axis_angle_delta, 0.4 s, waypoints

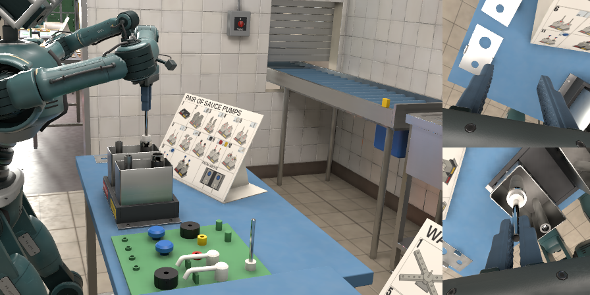R 387 90 288, 0 0 -100, -36 -93 0, 9. L 370 410 317, 15 5 -99, 42 -91 1, 53. Base. Camera 318 -1485 623, 18 94 -28, 98 -18 4

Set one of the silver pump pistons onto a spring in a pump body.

right position: 0.0 0.0 -1.9; gripper: 0.0
base: 0.0 0.0 0.0
